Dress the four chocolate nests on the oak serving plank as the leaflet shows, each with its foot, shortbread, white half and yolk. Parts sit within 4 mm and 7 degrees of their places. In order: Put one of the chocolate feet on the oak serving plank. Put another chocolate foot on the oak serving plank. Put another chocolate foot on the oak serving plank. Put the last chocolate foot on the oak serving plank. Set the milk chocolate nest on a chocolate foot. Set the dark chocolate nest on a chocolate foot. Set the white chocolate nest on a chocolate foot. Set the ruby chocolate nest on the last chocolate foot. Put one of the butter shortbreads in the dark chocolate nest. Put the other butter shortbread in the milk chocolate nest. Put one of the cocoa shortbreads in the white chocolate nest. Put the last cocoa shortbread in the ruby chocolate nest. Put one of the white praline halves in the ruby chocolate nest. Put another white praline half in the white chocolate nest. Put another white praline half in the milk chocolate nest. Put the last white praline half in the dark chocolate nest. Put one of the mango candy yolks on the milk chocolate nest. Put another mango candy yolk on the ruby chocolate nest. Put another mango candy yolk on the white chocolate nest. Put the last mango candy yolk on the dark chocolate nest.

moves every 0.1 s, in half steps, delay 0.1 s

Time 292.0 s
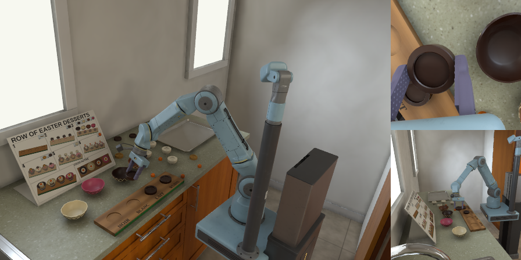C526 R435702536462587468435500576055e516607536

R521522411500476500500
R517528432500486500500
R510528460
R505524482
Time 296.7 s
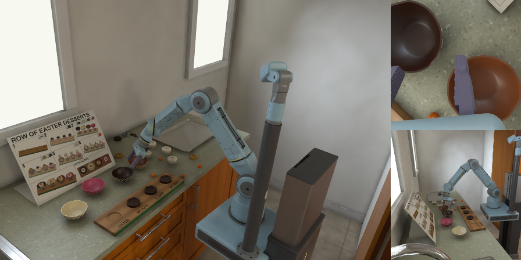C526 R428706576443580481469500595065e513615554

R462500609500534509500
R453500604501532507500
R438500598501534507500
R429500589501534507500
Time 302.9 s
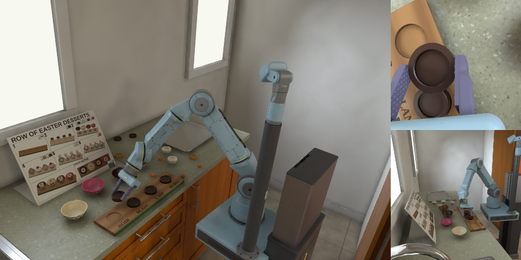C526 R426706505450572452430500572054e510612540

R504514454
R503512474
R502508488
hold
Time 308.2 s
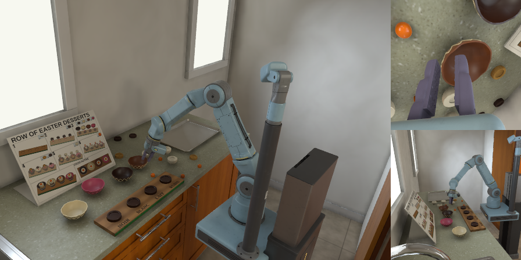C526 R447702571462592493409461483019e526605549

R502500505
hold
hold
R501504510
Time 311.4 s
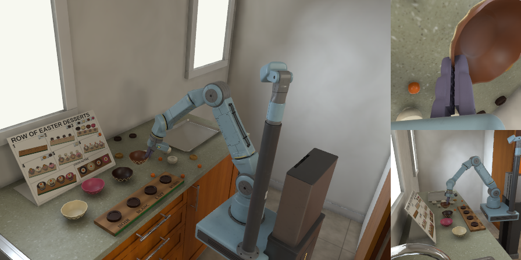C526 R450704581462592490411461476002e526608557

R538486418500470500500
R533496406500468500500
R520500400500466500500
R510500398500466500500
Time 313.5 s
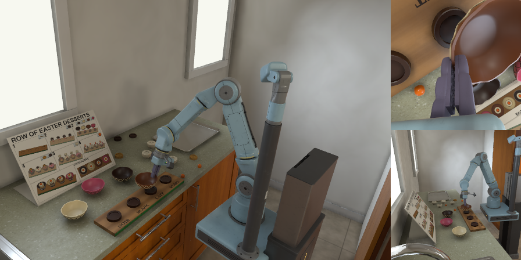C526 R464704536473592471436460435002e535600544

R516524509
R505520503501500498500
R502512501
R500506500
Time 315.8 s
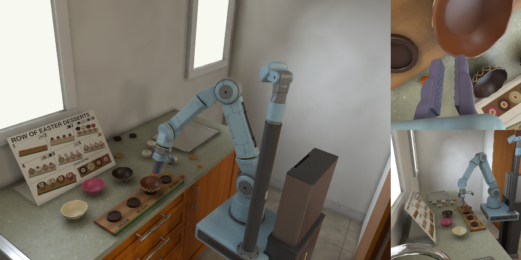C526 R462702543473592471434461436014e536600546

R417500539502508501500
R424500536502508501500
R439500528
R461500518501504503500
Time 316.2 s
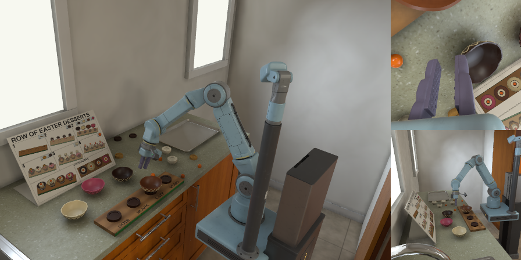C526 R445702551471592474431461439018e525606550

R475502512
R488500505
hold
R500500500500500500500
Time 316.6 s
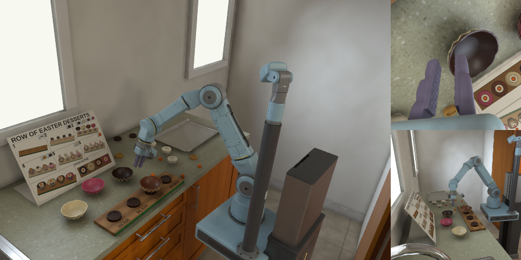C526 R440702553470592474430461440018e521608552

R500500500
R499500502
R494502506
R487508516
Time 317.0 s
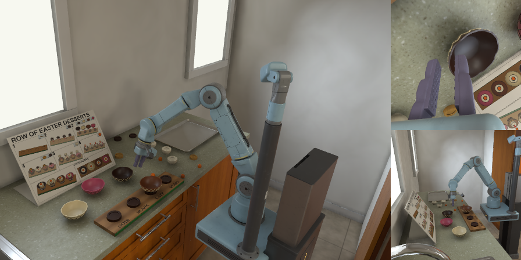C526 R440702553470592474430461440018e521608552

R476518532
R466526543
R466536534
R473544520
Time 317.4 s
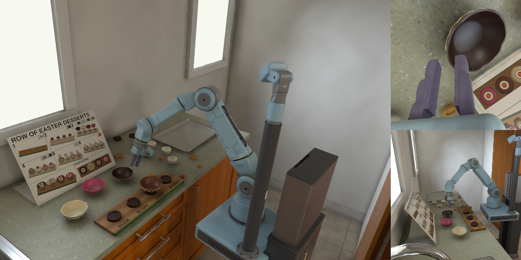C526 R434706560470592474430461440018e516613556

R484540505500500500500
R491530500
R498520499
R502512501
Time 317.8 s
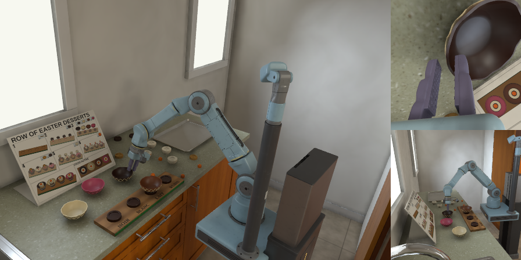C526 R431714561471592474430461440018e511619559

R502508501
R502504501
hold
hold
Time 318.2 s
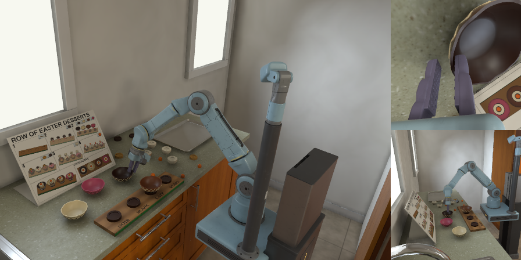C526 R432715561471592474430461440018e510619560

R500500500500500500482
hold
hold
hold
hold
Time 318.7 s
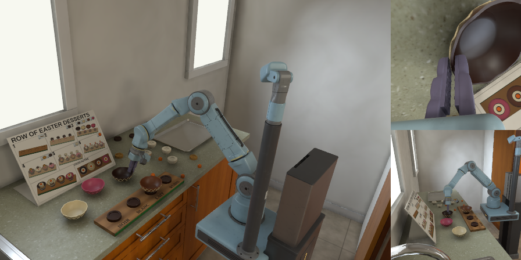C526 R432715561471592474430461440002e510619560

hold
hold
hold
R500494500
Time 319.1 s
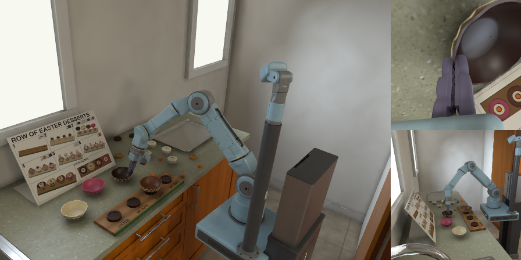C526 R432715561471592474430461440001e510619560

R499488497
R499476493
R499468481
R498464458500498500500
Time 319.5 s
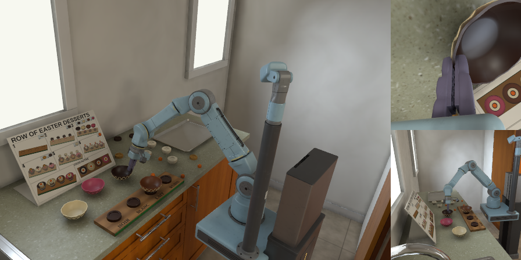C526 R432712560471592474430461440001e511618559

R496466432500496500500
R495472413501494498500
R496478402501492498500
R494482397500492500500
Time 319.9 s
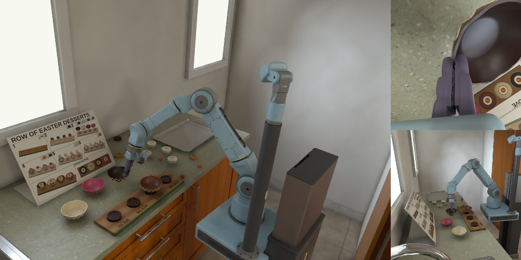C526 R431705545472592474432462437001e512614551

R494484397500492500500
R494488394500492500500
R494490394500492500500
R495492395500492500500
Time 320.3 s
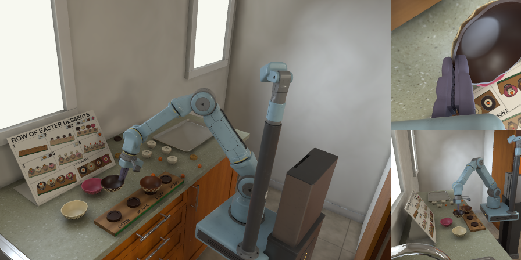C526 R429702522474592473436462433001e512611540

R494492397500492500500
R494492397500492500500
R494492401500492500500
R496492416
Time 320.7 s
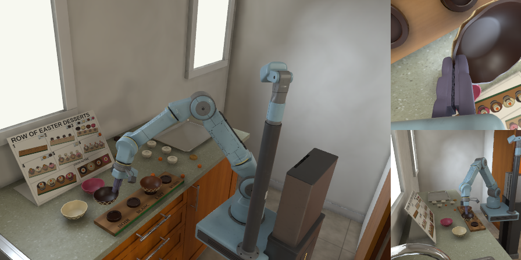C526 R428700500476593471440462430001e509611529

R496494432499496502500
R498496453
R499498472
R499498488
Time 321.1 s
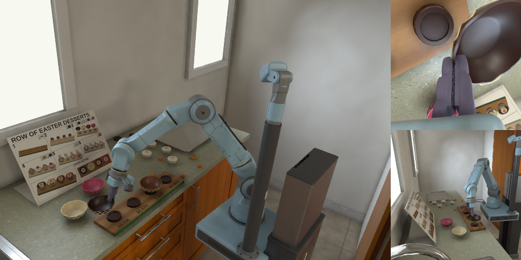C526 R427700487476592471442462428001e508612521

R499498497
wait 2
R502500501
R507502504
R521506516
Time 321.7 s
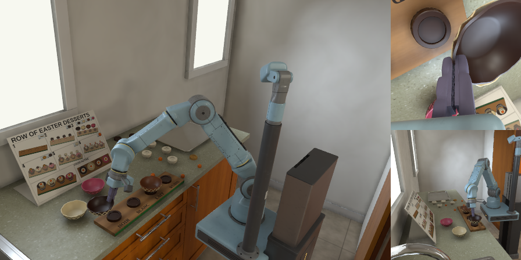C526 R427699486476592470442462428001e508612520

R534512525501500498500
R540520531
R540528531
R527530521
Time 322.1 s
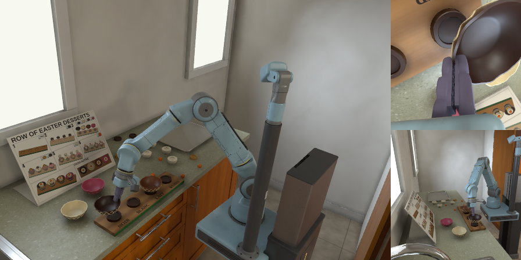C526 R434702491476593471442463428001e511610523

R513528509
R504522502
R500512500
R500506500
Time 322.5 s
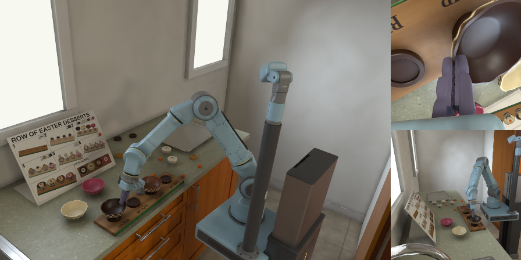C526 R437708493477593471442463428001e511610525

R500504500
R500502500
hold
hold
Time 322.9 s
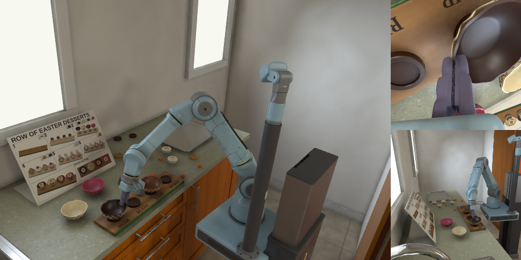C526 R437709493477593471442463428001e510610525

hold
R500500500500500500510
R500500500500500500508
hold
hold
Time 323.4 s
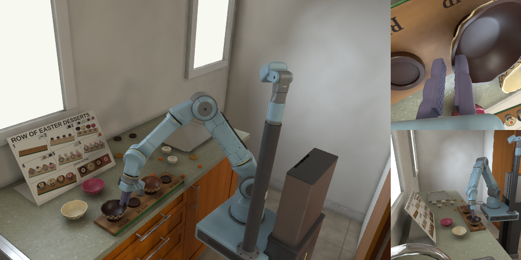C526 R437709493477593471442463428016e510610525

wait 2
R500498500
R500496500
R500488500
R501476503
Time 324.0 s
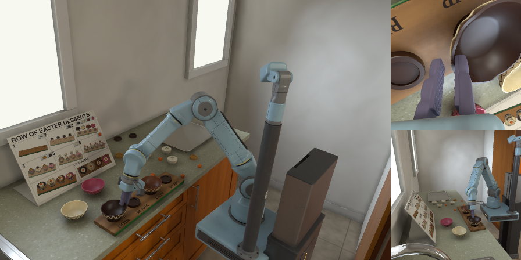C526 R437709493477593471442463428014e510610525

R502460505
R496450507
R479452505500498500500
R460462499500496500504
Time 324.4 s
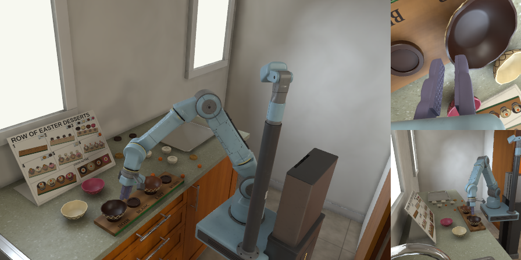C526 R437701494476593471442463428014e514607525

R438480494499494502500
R420494488497494501500
R412508486497494501500
R413516485499494502500
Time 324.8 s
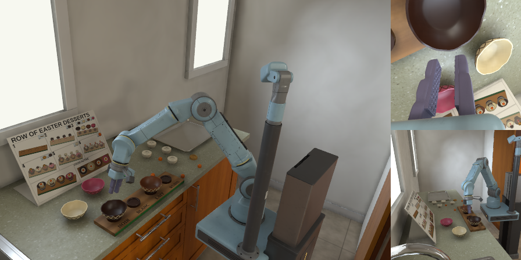C526 R425695493477592469445462426018e508612525

R425522487499494502500
R441524491
R464520494500498500500
R483516498
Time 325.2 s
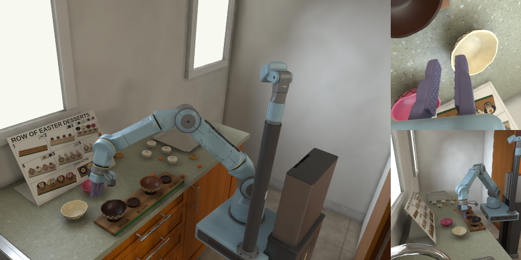C526 R408700491478592468448461424018e495624523

hold
hold
hold
R500500500
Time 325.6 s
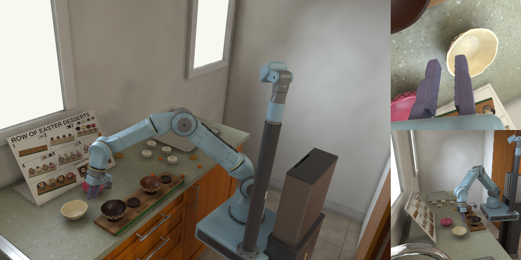C526 R406702490478592468448461424018e492627523

hold
R495502504
R487506511
R471516525
R460528533
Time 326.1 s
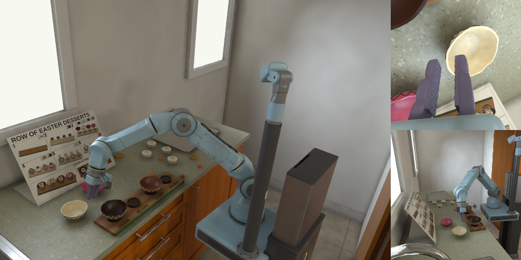C526 R405702491478592468448461424018e491628523

R463538526
R473544513
R484538500
R491532495
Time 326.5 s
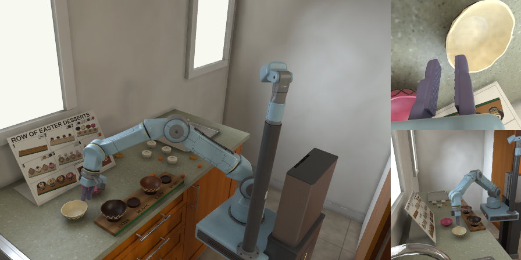C526 R398710497478592468448461424018e485637525

R497520496
R500512500
R501506503
R502504501
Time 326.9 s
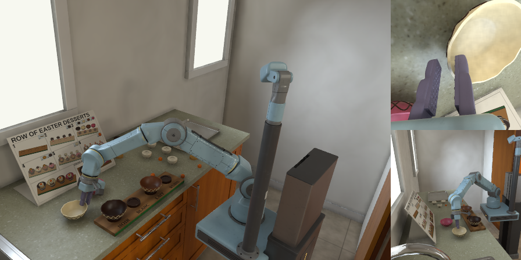C526 R396715496478592468448461424018e483640525

R502502501
hold
hold
R500500500500500500482
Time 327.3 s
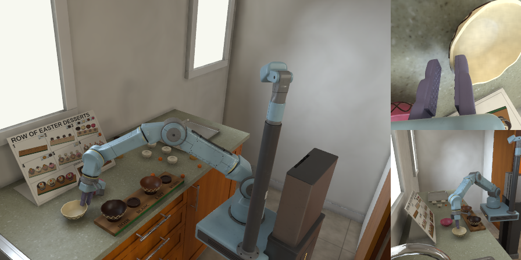C526 R397715497478592468448461424018e483640525

hold
hold
hold
hold
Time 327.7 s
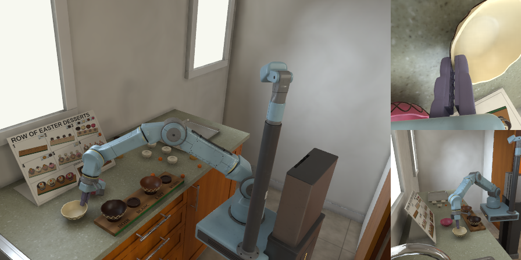C526 R397715497478592468448461424003e483640525

hold
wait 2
R500496500
R500488500
R500474500
